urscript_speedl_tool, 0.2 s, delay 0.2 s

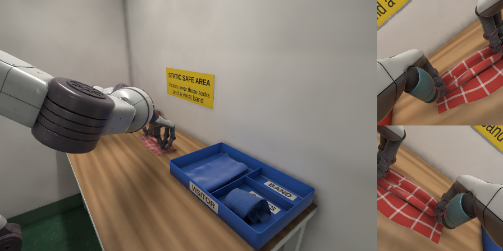R -114 444 893, 0 100 0, 77 0 63, 0, tips 22 48 153, 32 64 155, 5 58 153. L -221 443 1045, 0 100 0, -86 0 -51, 0, tips 20 -50 153, 30 -59 154, 5 -62 154. Base. Camera 477, 0 36 93, 100 -1 0

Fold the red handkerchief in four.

speedl(in_tool([0.000, -0.011, 0.000, 0.00, 0.00, 0.00]), a=5) # right
rq_move(255) # right
set_thumb([-0.007, -0.073, 0.035]) # right
set_index([0.006, 0.077, 0.035]) # right
set_middle([-0.003, 0.059, 0.019]) # right
speedl(in_tool([0.002, 0.012, 0.000, 0.00, 0.00, 0.00]), a=5) # left
rq_move(255) # left
set_thumb([-0.008, 0.075, 0.033]) # left
set_index([0.006, -0.077, 0.034]) # left
set_middle([-0.001, -0.058, 0.015]) # left
set_base([0.000, 0.000, 0.00])
